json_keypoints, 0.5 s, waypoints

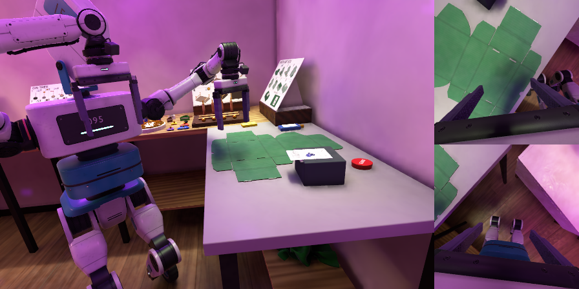R 305 21 1039, 0 0 -100, 0 -100 0, 128. L 344 439 956, 0 0 -100, 0 -100 0, 128. Base. Camera 982 -151 1170, -75 58 -32, 64 76 -10
{"right": {"points": [305.2, 20.8, 1159.3, 305.2, 95.0, 1039.4, 305.1, -53.0, 1039.2]}, "left": {"points": [344.0, 439.3, 1075.7, 343.9, 365.4, 955.6, 344.0, 513.4, 955.7]}, "base": [0.0, 0.0, 0.000]}

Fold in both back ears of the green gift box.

{"right": {"points": [304.4, 22.2, 1159.4, 304.4, 96.3, 1039.5, 304.4, -51.7, 1039.4]}, "left": {"points": [343.3, 439.6, 1076.0, 343.3, 365.6, 956.0, 343.3, 513.6, 956.0]}, "base": [-0.2, 0.0, 0.181]}
